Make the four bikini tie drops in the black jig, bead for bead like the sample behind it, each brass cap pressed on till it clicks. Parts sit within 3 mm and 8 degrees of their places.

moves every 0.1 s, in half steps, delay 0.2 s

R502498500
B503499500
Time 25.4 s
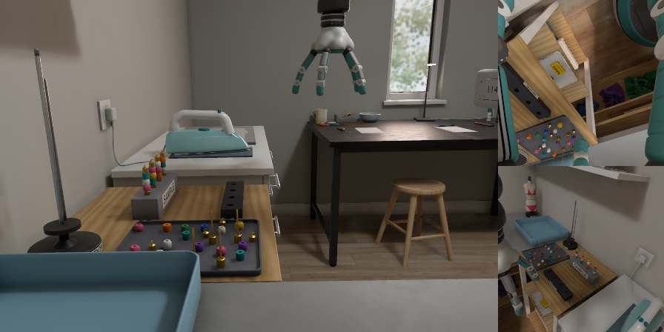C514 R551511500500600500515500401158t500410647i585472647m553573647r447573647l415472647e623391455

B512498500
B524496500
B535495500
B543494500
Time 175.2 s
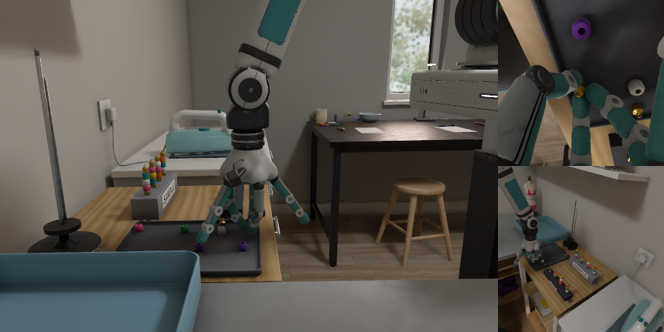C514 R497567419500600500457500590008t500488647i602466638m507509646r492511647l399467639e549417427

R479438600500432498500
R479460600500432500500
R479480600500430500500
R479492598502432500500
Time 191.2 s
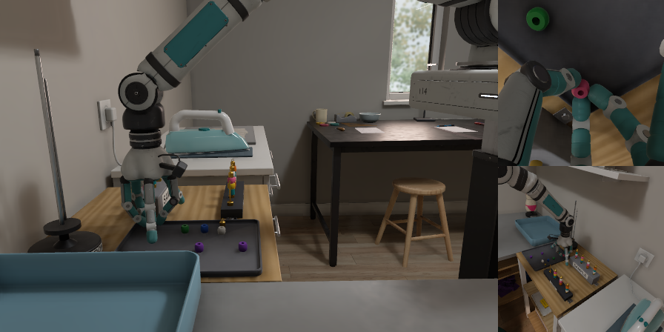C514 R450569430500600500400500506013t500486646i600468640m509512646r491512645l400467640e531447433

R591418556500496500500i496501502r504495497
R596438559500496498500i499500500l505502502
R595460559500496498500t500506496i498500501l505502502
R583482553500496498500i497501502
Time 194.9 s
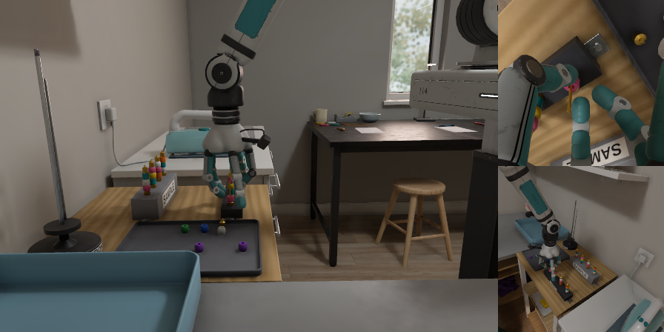C514 R486562448500600500400500503022t500481646i605466636m511515646r489515646l396467637e548417443

R494498415498518500500i504499496
R496498446500512500500
R499498475
hold
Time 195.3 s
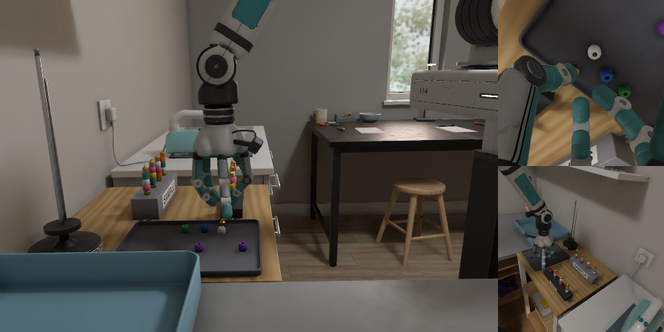C514 R484559427500600500402500518023t500481647i610464631m512515646r488516647l387463629e548417432

R502498502498500502500
hold
hold
R502514502
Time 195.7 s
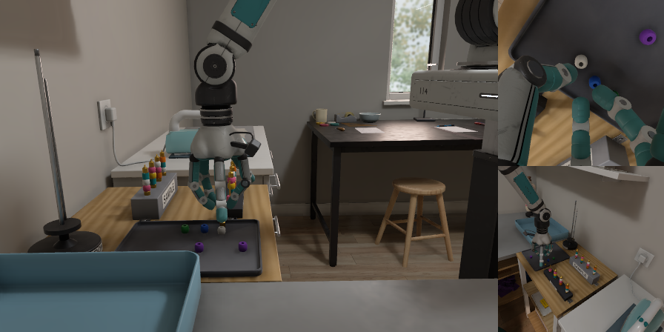C514 R484559423500600500402500521023t500481647i613464629m512515646r488516647l387463629e548417430

R502532502
R502544502
R500544502
R500538500
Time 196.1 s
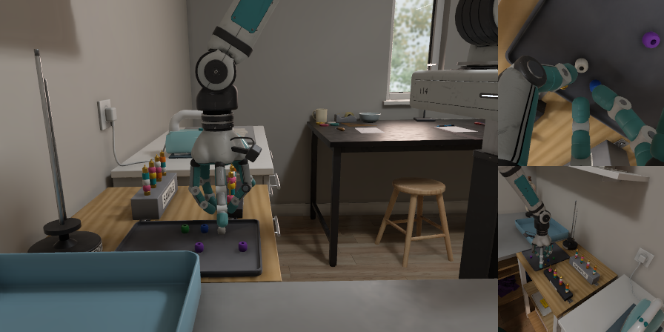C514 R484563423500600500402500521023t500481647i613464629m512515646r488516647l387463629e546419430

R502528500t500502500m499500501r501499500
R502518502t500505500m497497501r503496500
R502508502t500505500
Rt500501499m499499499r501499499
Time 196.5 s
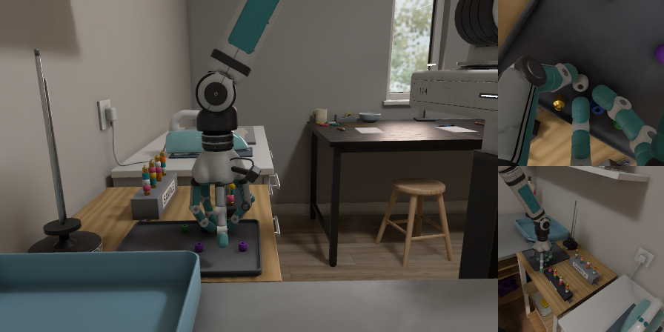C514 R484571423500600500402500521023t500481647i613464629m512515646r488516647l387463629e542425430

Rt500505498i498500502m497496498r503497498l501500501
Rt500508496i495501505m496494496r504494497l504501503
Rt500509496i494502505m495493496r505493497l507502506
Ri494502505
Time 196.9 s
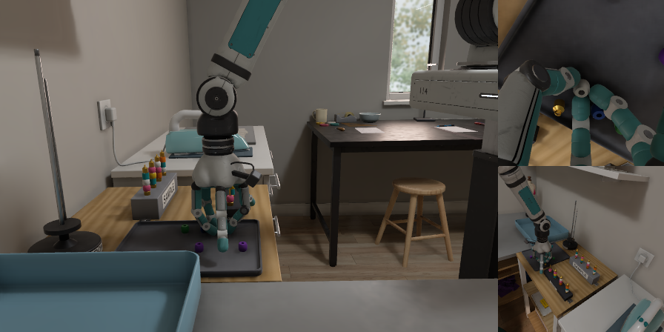C514 R484573423500600500402500521015t500485646i613464629m509513647r491513646l387463629e542426430

Ri494502505r505494496l506502505
Rt500506497i494502505r504496497l506502505
R503488507500498500500t500504498i494502505m497496498r503497498l506502505
R503474515i494502504l506502504
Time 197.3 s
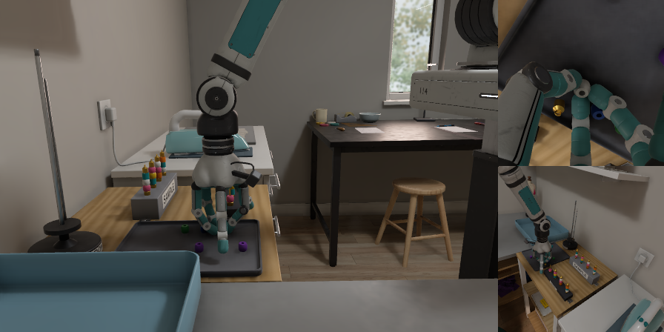C514 R484573423500600500402500521011t500487646i606466635m508512646r492511646l394465635e542426430

R504450533500494500500i497501502l502501502
R506430554500488500500t500505497
R510418577500484500500i498501501l502501501
R511420592500482500500m496495497r504496497l501500501
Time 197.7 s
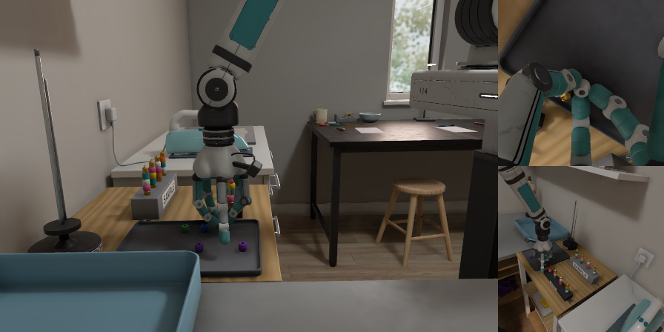C514 R484569425500600500402500519012t500487646i599468640m509512646r492511646l401468640e544422432

R512436588500482500500t500506497i497501502l502501501
R510456575500484498500t500507496i496501502m495494496r505495496l502501501
R506478552500490498500l501500501
R504492531500494500500l503501501
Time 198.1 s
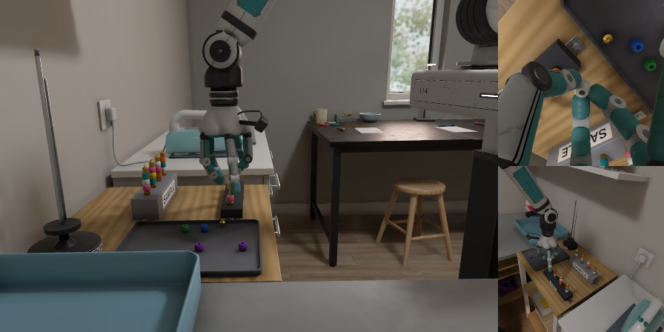C514 R486552442499600500400499507012t500487646i597469641m509512646r492511646l401468641e553411441

R501496515t500506497i497501501m496495497r504496497l502501501
R501498504502500500500t500504498m497496498r503497498l501500500
R502498500i497501501l502501501
Rt500505498
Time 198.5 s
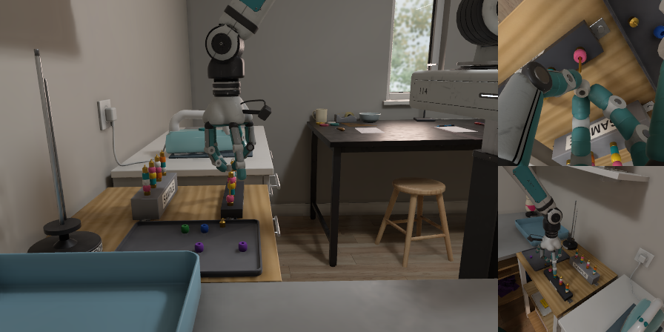C514 R487548452500600499400500500011t500487646i593470643m508512646r492511646l405469643e555410445

R502500500m496496497l503501501
R504510503
R504518503i501500500l502500501
R502520502
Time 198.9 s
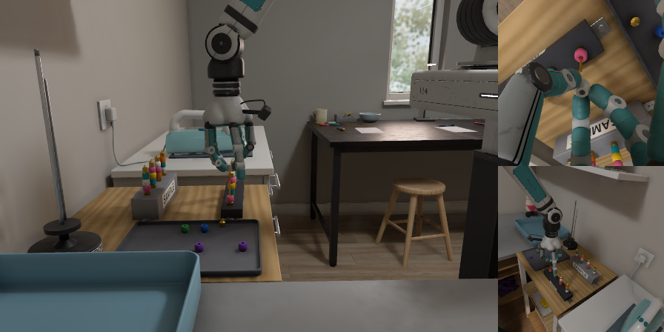C514 R487548452500600500400500500012t500487646i590471645m509512647r492511646l407470644e555410445

R502518500
R502518500
R502518500
R502522500
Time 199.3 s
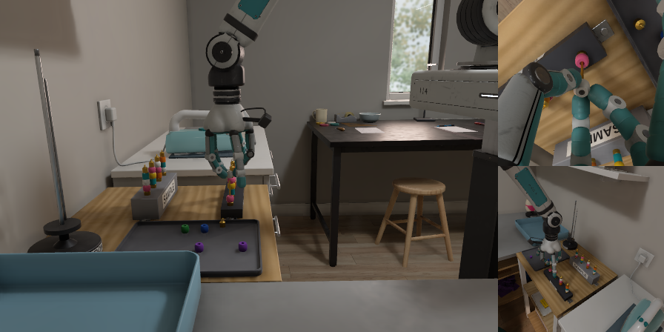C514 R487553453500600500400500500012t500487646i591471645m508512646r492511646l409470644e553412445

R502528500
R502530500
R502528500t500504498m498497498r503498498
R502518500t500501499m499499499r501499499
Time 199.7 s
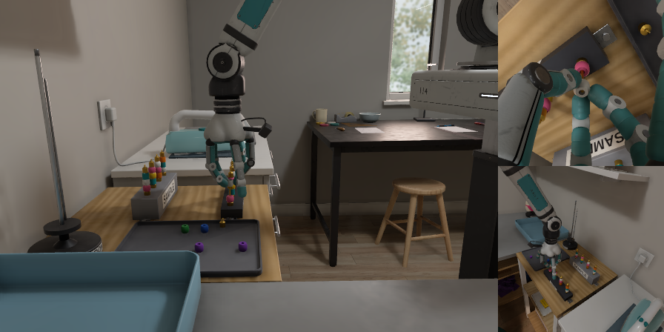C514 R487558453500600500400500500012t500487646i591471645m508512646r492511646l409470645e550415445

R502508500t500499500m500501500r499500500
R502502500
Rt500499500m500501500r500501500
Rt500499500m501501500r500501500
